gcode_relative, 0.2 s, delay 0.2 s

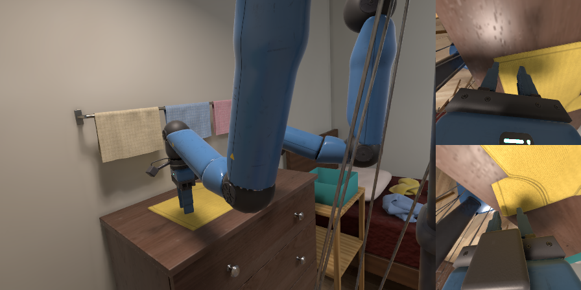R 383 -108 242, 0 -1 -100, 81 -59 0, 36. L 473 131 255, 0 0 -100, 93 -38 0, 40. Base. Camera -107 534 558, 71 -68 -18, -70 -70 -10

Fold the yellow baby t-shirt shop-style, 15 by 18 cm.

T1 G91 G1 X-0.3 Y5.9 Z-2.1 A-0.1 B0.0 C1.7 S32.9
T2 G91 G1 X-10.0 Y0.3 Z-6.4 A0.0 B0.0 C-7.2 S33.5
